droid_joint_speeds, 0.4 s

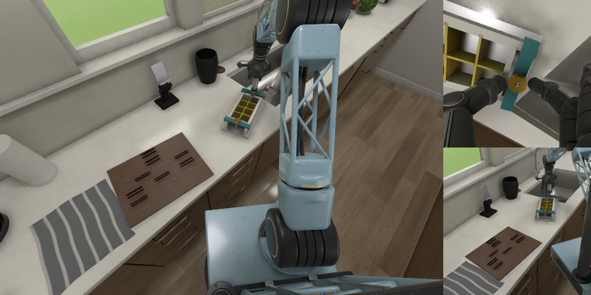R joints 4 41 -2 84 2 55 8, 820 -70 1013, 0 0 -100, 97 -26 0, 33, tips 0 -29 175, 30 104 173, 0 27 178, -30 100 173. Torso joints 536. Camera 10 196 1675, 55 -6 -83, -11 -99 0

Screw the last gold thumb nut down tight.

[0.06, -0.01, 0.09, 0.02, -0.08, -0.03, -0.38, 0.77, 0.000, -0.002, 0.003, 0.000, 0.029, -0.024, 0.000, 0.000, 0.000, 0.000, 0.042, -0.031, 0.000]
